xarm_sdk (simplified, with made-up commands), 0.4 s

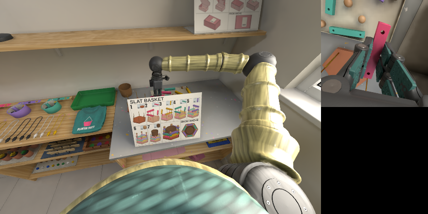R 680 -209 149, 0 0 -100, -98 18 0, 17. Base. Head -20 47. Camera 124 -29 656, 64 -23 -73, -34 -94 0
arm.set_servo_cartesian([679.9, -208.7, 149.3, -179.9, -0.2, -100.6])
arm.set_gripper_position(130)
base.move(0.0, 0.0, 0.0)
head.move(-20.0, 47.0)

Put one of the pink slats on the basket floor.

arm.set_servo_cartesian([700.8, -108.4, 149.6, -180.1, -0.4, -113.9])
arm.set_gripper_position(0)
